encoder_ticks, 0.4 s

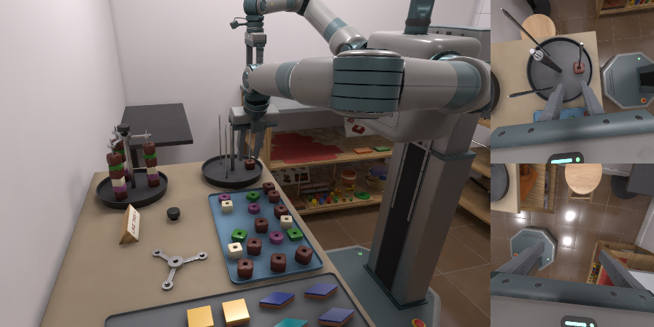R joints -6 114 18 124 -64 85 -142, 408 -444 237, 0 0 -100, 0 -100 0, 128. L joints 99 26 -101 110 -83 61 -5, 545 -15 90, 2 -33 -95, -100 -5 -1, 40. Torso joints 674. Base. Camera 775 837 496, -23 -87 -44, -97 25 1
1981,3350,2247,3457,1322,3016,429,128,3178,2343,897,3305,1098,2746,1997,40,674,0,0,2048

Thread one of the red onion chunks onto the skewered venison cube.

1981,3350,2247,3455,1323,3017,428,128,3167,2437,891,3207,1148,2769,1845,44,673,0,0,2048
